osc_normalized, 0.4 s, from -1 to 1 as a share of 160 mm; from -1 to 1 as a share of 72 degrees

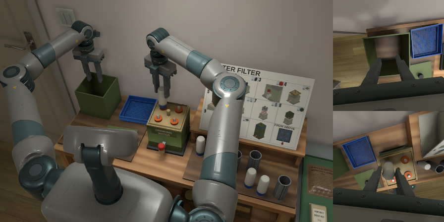R 651 107 255, 0 0 -100, -35 -94 0, 43. L 696 468 198, 0 0 -100, 6 -100 0, 46. Base. Camera -257 -295 1175, 64 27 -72, 35 -94 -4

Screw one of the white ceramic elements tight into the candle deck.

[0.003, -0.003, 0.001, 0.001, 0.003, 0.607, 0.49, 0.000, 0.000, 0.000, 0.000, 0.000, 0.000, 0.28, 0.000, 0.000, 0.000]
